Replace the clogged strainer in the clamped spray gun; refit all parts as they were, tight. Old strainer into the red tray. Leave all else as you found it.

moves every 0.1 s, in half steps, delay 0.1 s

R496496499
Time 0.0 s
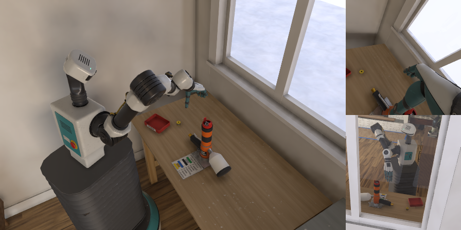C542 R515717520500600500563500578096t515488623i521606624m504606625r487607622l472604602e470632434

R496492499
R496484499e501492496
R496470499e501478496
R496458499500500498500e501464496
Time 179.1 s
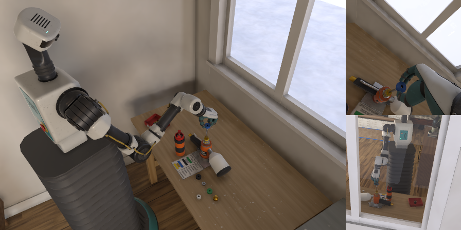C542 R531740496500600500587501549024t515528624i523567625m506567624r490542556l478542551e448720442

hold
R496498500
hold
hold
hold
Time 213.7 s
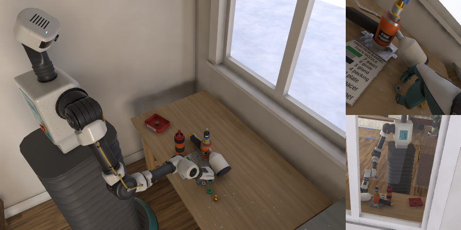C542 R524797450500600500587500549037t515521624i523573625m506573625r490540566l479539560e436725401

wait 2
R498504502
R498512504
R498518504
R498516504
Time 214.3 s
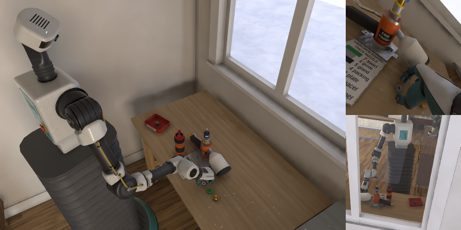C542 R524798450500600500587500549037t515521624i523573625m506573625r490540566l479539560e436725402

R498510502
hold
hold
Rt500505500i500495500m500495500
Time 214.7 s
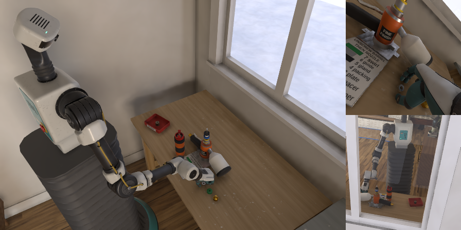C542 R524800450500600500587500549037t515521624i523572625m506573625r490540566l479539560e436726403

Rt500511500i500489500m500488500
Ri500488500m500488500
Rt500510500i500489500m500490500
Rt500502501i500494500
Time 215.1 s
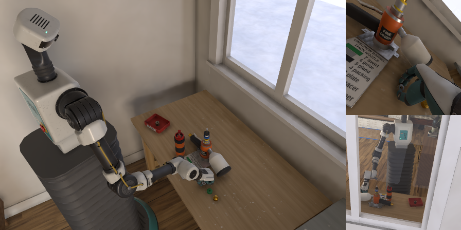C542 R525800450500600500587500549017t515530624i524563626m506562625r490540566l479539560e436726403

Rt500498500i500499499m500499499
Rt500503498i500498498m500498498r500500499l500500499
Rt500509497i499496499m499495498r500500497l501500497
R498498500500498500500t500512496i499494498m499494497
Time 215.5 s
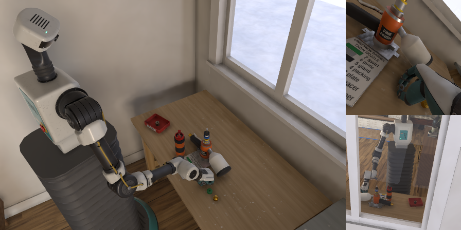C542 R524800450500600500587500549013t516532624i524560625m507560625r490540565l479539559e436726403

R498494500m500494498r500500497l501501497
R500490500500500500500t501511497m500493498r500500497l501500497
R500480502i499495499r500500497l500500498
R500466504m500493497r500500497l500500498
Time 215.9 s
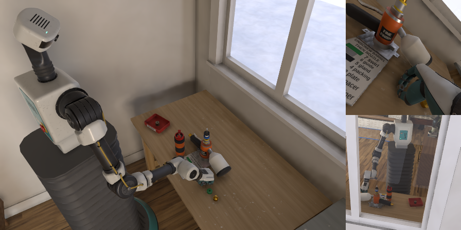C542 R524800450500600500587500550011t515533623i524558625m506559625r490540561l479539555e436726403

R500438510r500500497l500500498
R501410522
R505394536r500501498l500501498
R504392546
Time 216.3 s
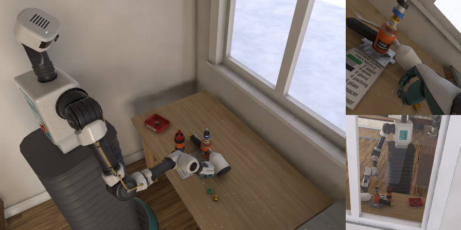C542 R525786453500600500587500550011t516533624i523558625m507559625r491540558l479539553e436725399

R506392556
R508394560t501512496r499501499l500501499
R509398566
R509400568
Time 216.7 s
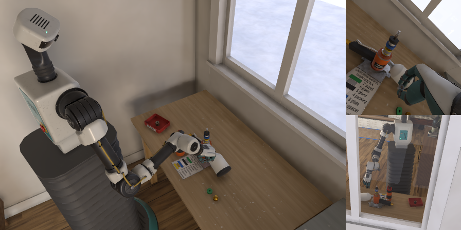C542 R526766464500600500587500550011t516533624i523558625m507559625r490541557l478541551e440725403

R509402572m499493497r500502499l500501500
R509406574
R509410578
R509416582
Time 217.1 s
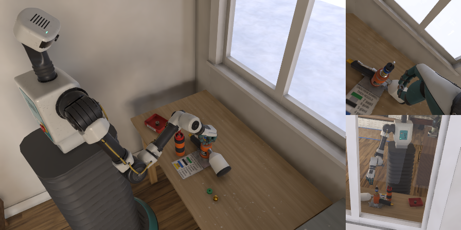C542 R528747478500600500587500550011t516533623i524558625m506559625r490543556l478542551e445725419

R509434582
R507458572
R504496550
R501522528
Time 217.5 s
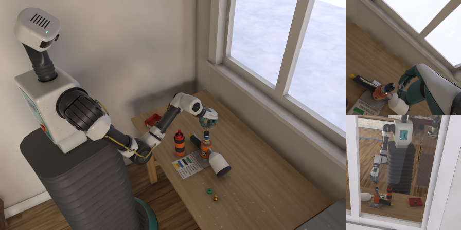C542 R530736493500600500587500550011t516533623i524558625m506559625r490543556l478542551e449721439

R500528510
hold
hold
hold
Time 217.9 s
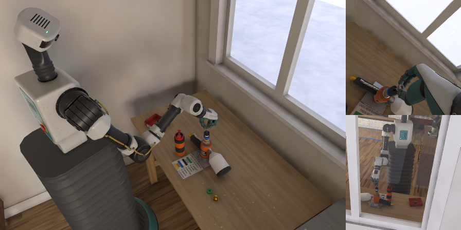C542 R531740495500600500587500550011t516533623i524558625m506559625r490543556l478542551e448720442

R496498502
hold
R496500500502500498500
R496502498502500494500
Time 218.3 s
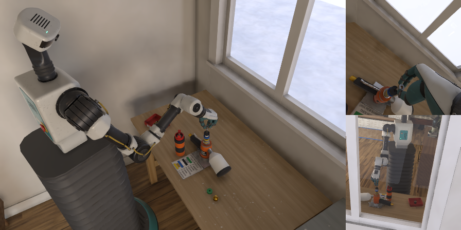C542 R531741496500600500587500550011t516533623i524558625m506559625r490543556l478542551e448720442

R494506498504500492500
R494508500
R496510500
R498506500
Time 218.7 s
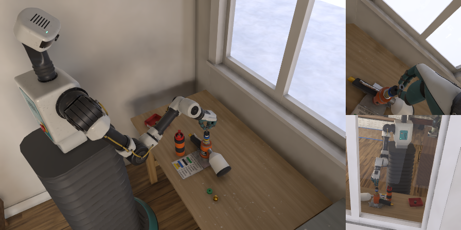C542 R530743495504600502587496550011t516533623i524558625m506559625r490543556l478542551e446722440

hold
R498498502500500498500
Rt500511497
hold
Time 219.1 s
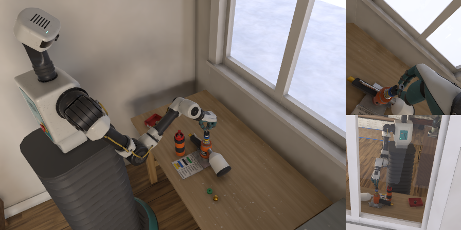C542 R531744496504600502587495550011t516533623i524558625m506559625r490543556l478542551e445722440

R496496500
hold
R496502500
R498512500
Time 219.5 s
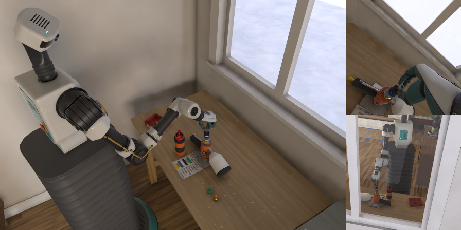C542 R530744496504600502587495550011t515533624i523558625m506559625r490543556l478542551e445722440

R498522500
R496526500
R496522500
R498512500
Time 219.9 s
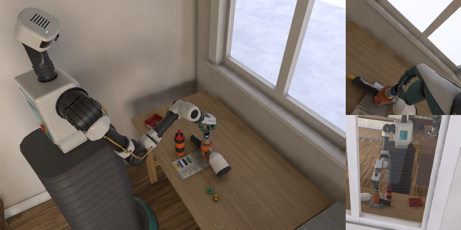C542 R530749495504600502587495550011t515533624i523558625m506559625r490543556l478542551e444723440

hold
hold
R496498500500498500500t501509497i499496499m500494497
R498498500500494500500t500503499i500499499m500498499
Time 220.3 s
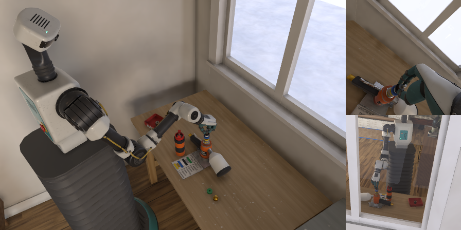C542 R530750495504600502587495550011t515533624i523558625m506559625r490543556l478542551e444723439

R498498500500494500500t500499500i500501500m500501500
R498496500500494500500t500497500i500503500m500503500
R496486500t500495500i500505500m500505500
R496474500500498500500t500485500i500515500m500515500r500499502l500500502
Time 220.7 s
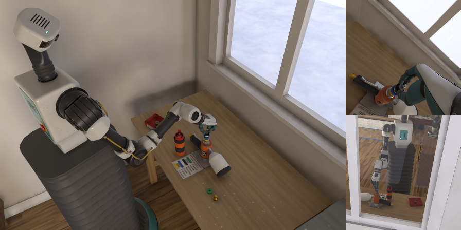C542 R530750495504600502585495553016t515531624i524561625m506562625r490543556l478542551e444723438

R498456502t500489500i500513500m500513500r500498506l501498505
R498446500t500493500m500508500r500499504l501497505
R499444486r500497504l501498504
R497454468t500500501r500498504l500500503
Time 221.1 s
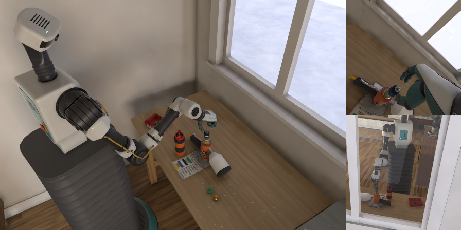C542 R530742495504600503584495554041t515519624i524574625m506575625r490541561l479540556e446722439

R498484440498502502500l500500502
R499516418l500500502
R500544406r500501502
R498556408
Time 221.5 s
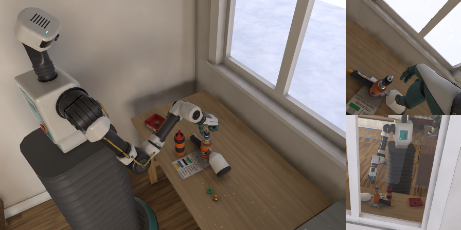C542 R531741482503600501585497553041t515519625i524575625m506575625r490539565l478539559e448723429

R497566414500502502500
R497570418
R499574422
R499576422498502502500
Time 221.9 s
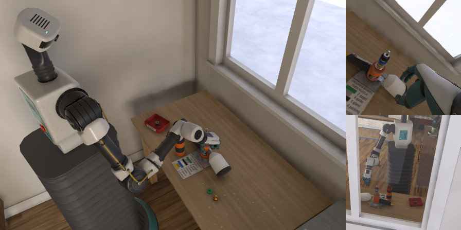C542 R531754465502600501585497552041t515519625i524575625m506575625r490540566l478539559e447723406

R499580424
R499584428
R501586434500502500500
R500588438
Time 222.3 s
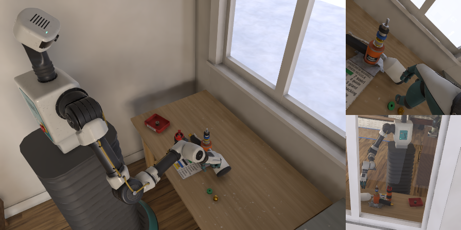C542 R531771450501600501586499551041t515519625i524575625m506575625r490540566l478539559e444720392

R500590446498502502500
R498592456498502502500
R499580474
R498564488
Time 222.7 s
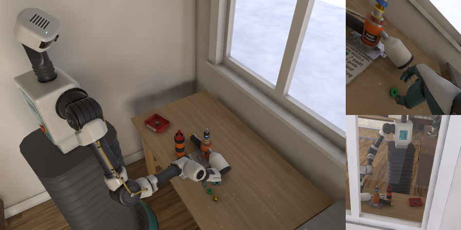C542 R531790439500600500586500550041t515519625i524575625m506575625r490540566l478539559e442720390

R498536498
R498514502
R500500502
hold
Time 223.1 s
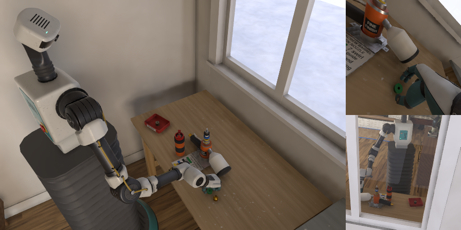C542 R531797439500600500587500550041t515519625i524575625m506575625r490540566l478539559e442721394

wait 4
R498496502
hold
hold
hold
R498512502
R498524504
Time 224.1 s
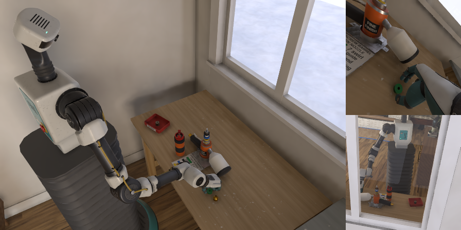C542 R531797439500600500587500550041t515519625i524575625m506575625r490540566l478539559e442721394

R498522504
hold
hold
hold
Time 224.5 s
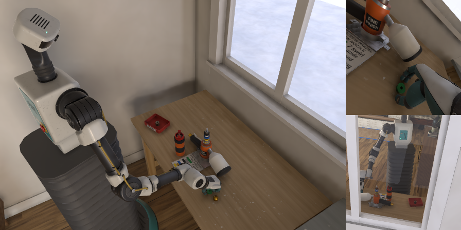C542 R531800439500600500587500550041t515519625i524575625m506575625r490540566l478539559e442722397

Rt500512500i500489500m500488500
hold
Rt500505499i500499500m500499500
Rt501510498i500497499m500498499r500500499l501500499
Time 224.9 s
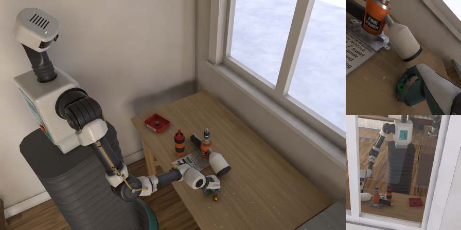C542 R531800439500600500587500550025t515526625i524565625m506565625r490540566l478539559e442722397

Rt501514497i499495499m500495498r500500497l501500497
Rt501516496i499492498m500492497
Rm500494498r500500497l500500497
Rm500493498r500500497
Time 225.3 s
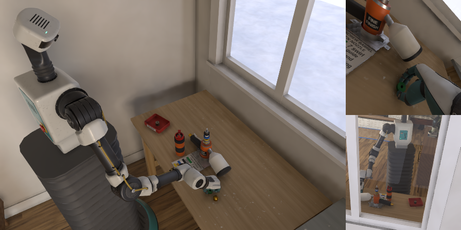C542 R531800439500600500587500550021t515529624i523565625m506566625r490540563l479540556e442722397

R498496502r500500497l500500498
R498492502r500500497l501501498
R500486500
R500476500r500501497l500501498
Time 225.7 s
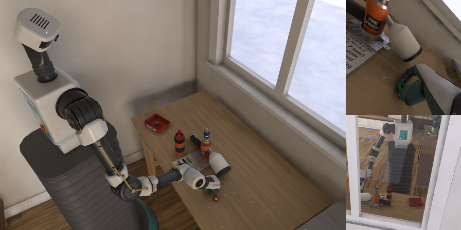C542 R531800439500600500587500550021t515530624i524565625m507566625r490540559l479540554e442722397

R500452508t501509497i499496499m499495498l500500498
R499422522l500501498
R499402538r499501499l500501499
R498396554t501510498
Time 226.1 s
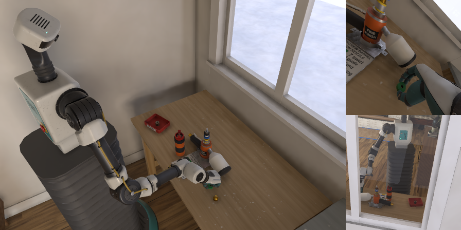C542 R531789441500600500587500550022t515529624i523566625m506566625r490541557l479541551e442721393

R499398566t501511497i500495499r499501499
R499402576t501513497i500494499m500494498r500502499
R499406582
R499410584
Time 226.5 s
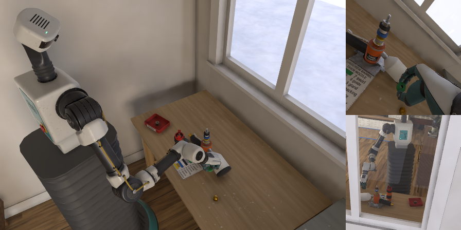C542 R531769454500600500587500550021t515529624i524565625m506566625r490543556l478542551e444721395

R499414586
R498416590
R500418592
R498422592
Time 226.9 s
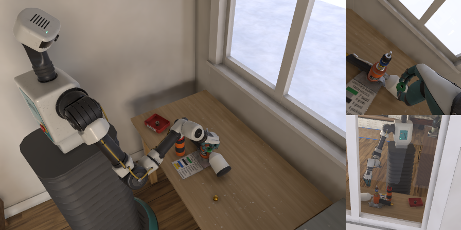C542 R531753472500600500587500550021t515530624i524565625m506566625r490543556l478542551e447724411

R498426594
R498436594
R499458578
R498486556
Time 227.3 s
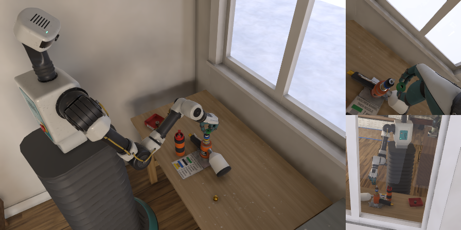C542 R531740490500600500587500550021t515530624i524565625m506566625r490543556l478542551e449722434

R497506530
R498508512
hold
hold
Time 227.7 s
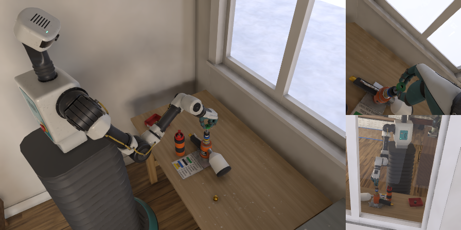C542 R531740496500600500587500550021t515530624i524565625m506566625r490543556l478542551e448720442

hold
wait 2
R496498498
hold
R496496498
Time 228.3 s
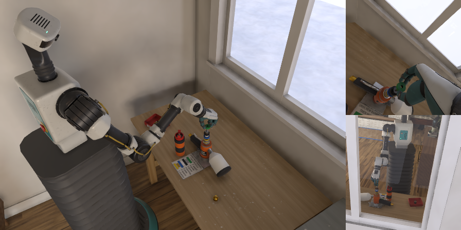C542 R531741496500600500587500550021t515530624i524565625m506566625r490543556l478542551e448720442

hold
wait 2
R496498500502500500500
R494502498504500500500
R492506498506500500500i499493498
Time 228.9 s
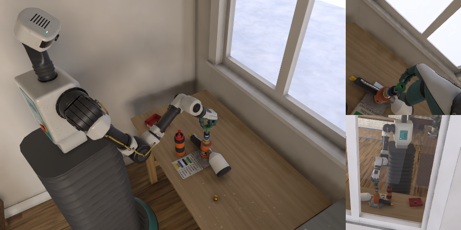C542 R531741496500600501587500550021t515530624i524565625m506566625r490543556l478542551e448720442

R494508498
R496510500
Rt501510498i499495499m500495499
Rt501509498m500496499
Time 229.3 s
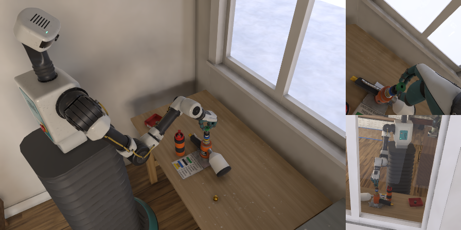C542 R530743495500600503587499550021t515529624i524565625m506566625r490543556l478542551e447721440

hold
hold
R498510500
R498522500
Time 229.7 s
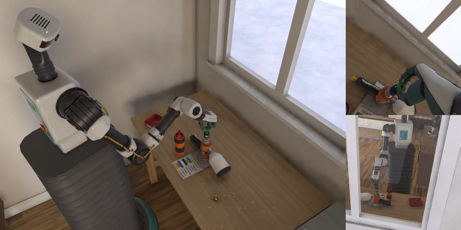C542 R530743495500600503587499550021t515529624i524565625m506566625r490543556l478542551e447721440

R496522500
R496510500
hold
hold
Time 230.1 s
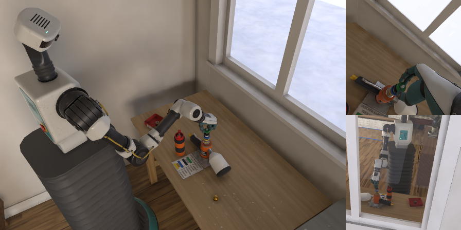C542 R530747495500600503587499550021t515529624i524565625m506566625r490543556l478542551e446722439

R498498500500498500500t501508498i499496499m500496499
R498498500500496500500t500503499i500498499m500498499
R496498500500494500500t500499500i500501500m500501500
R496498500500494500500t500497500i500503500m500503500
R498498500498494500500t500495500i500505500m500505500
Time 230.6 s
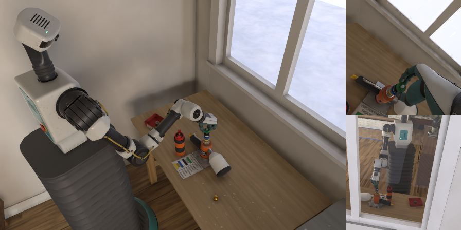C542 R530747495500600503585499552023t515528624i524566625m506567625r490543556l478542551e446722439

R498492500500494500500t500492500i500507500m500507500r500499502l500499503
R498472502t500494500i500505500m500504500r500498506
R498450498i500502500r500499504l501498506
R501440482r500497504
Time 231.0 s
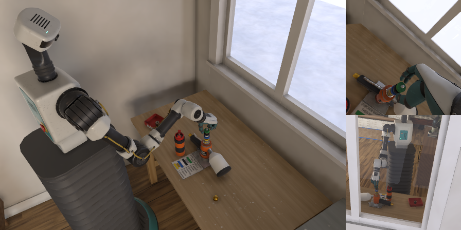C542 R530746495499600503583499555037t515521624i524573625m506574625r490542559l478541553e447722438

R502448460r500498504l500500503
R505478428498502500500l500500502
R508510406
R508534394498502500500r500501502
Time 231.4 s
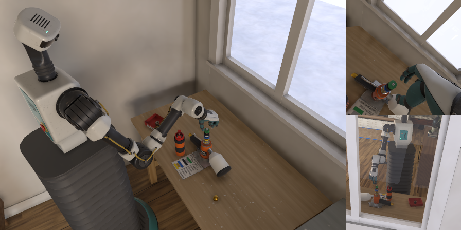C542 R531737488500600503584499555038t515520624i524573625m506574625r490539564l478540558e451721431

R508546396500502500500l500500501
R506554400500502500500
R506560404498502500500
R508564406498504500500
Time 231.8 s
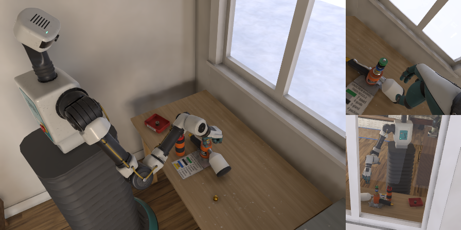C542 R533746467499600502584499554038t515520624i524573625m506574625r490540566l478540559e452720405

R508568410
R507572412
R507576414498502498500
R507578418498504498500
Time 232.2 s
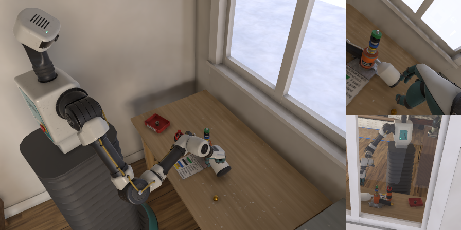C542 R535760449499600501585500552038t515520624i524573625m506574625r490540566l478540560e451714386

R507584424
R507588434
R504592444498502500500
R501580466
